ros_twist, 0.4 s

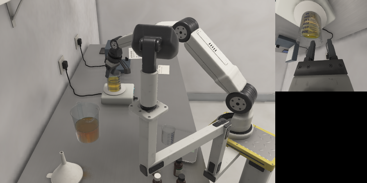R 727 123 166, 34 6 -94, -19 98 0, 33. Camera -165 766 754, 62 -58 -54, -69 -73 -1

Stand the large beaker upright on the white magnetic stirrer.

twist: {linear: {x: -0.136, y: -0.027, z: 0.147}, angular: {x: 0.02, y: 0.00, z: 0.00}}
gripper: {position: 0.068}
